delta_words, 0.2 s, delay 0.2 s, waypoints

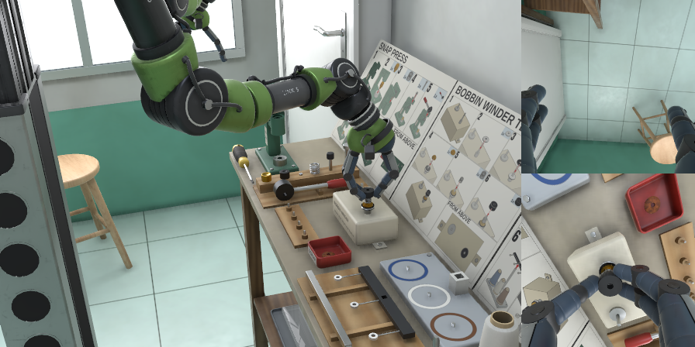R 178 583 1150, -3 100 0, -100 -3 9, 14, tips 0 -16 145, 12 14 146, -12 16 146. L -211 466 1816, 0 100 0, -98 0 -20, 126, tips 0 75 145, 12 -74 147, -12 -74 147. Base. Camera 689, -3 42 91, 100 6 0

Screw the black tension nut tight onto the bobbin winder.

R up 1 cw 40 tipright 1 close 14t500512495i500491497m500489496 L left 1 tipaway 0 B500500500
